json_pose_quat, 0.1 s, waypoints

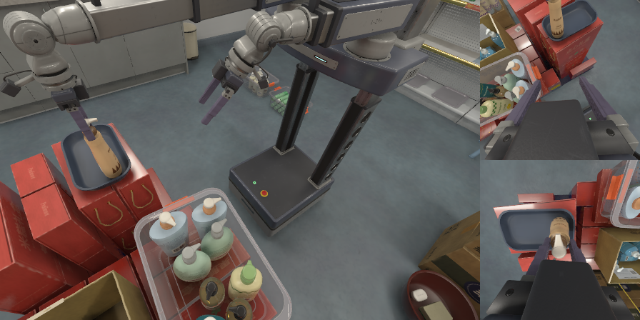R 875 -63 1041, 0 0 -100, 12 99 0, 38. L 596 67 1085, 52 -24 -82, -43 -90 0, 80. Camera 833 512 1473, -42 -49 -77, -81 59 7
{"right": {"position": [0.875, -0.063, 1.041], "rotation": [0.001, -0.059, -0.998, 0.000], "gripper": 0.038}, "left": {"position": [0.596, 0.067, 1.085], "rotation": [0.065, 0.930, -0.209, 0.294], "gripper": 0.080}}

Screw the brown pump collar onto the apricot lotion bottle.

{"right": {"rotation": [0.001, -0.066, -0.998, -0.001], "gripper": 0.000}, "left": {"rotation": [0.067, 0.931, -0.209, 0.292]}}
